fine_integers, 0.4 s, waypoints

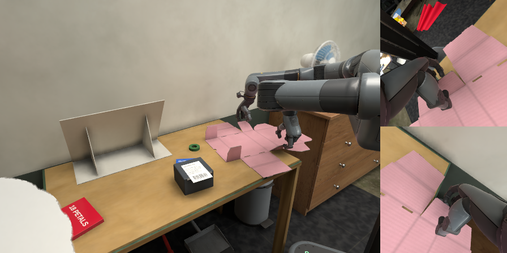R 557 -383 51, -29 26 -92, 67 -64 -39, 22, tips 17 20 108, 26 74 109, 6 44 75, -13 40 67. L 337 -178 66, 30 -29 -91, 66 -63 41, 21, tips 17 -20 107, 26 -72 108, 6 -44 75, -13 -40 67. Base. Camera 292 859 592, 41 -82 -41, -90 -43 -3
55727,-38335,5102,-25438,-10934,2359,2206,1745,2036,10782,2645,7403,10913,560,4383,7504,-1310,4033,6709,33712,-17799,6636,25233,10729,2307,2136,1730,-2017,10717,2631,-7213,10772,560,-4392,7484,-1311,-4036,6688,0,0,0

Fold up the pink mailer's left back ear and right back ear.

55706,-38246,6156,-25325,-10939,2427,2036,1724,1972,10887,2645,6802,10813,560,4404,7502,-1297,4057,6636,31567,-15867,4184,25933,11044,1864,2030,1727,-2026,10717,2551,-6861,10789,560,-4411,7504,-1296,-4060,6685,3,0,-11
